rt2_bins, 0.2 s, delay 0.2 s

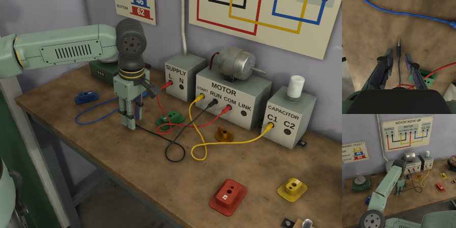R 598 265 30, -4 10 -99, 93 36 0, 30. Base. Camera 332 -355 549, 42 67 -61, 83 -55 -3

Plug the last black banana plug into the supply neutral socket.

0 128 128 128 128 128 128 192 128 128 128
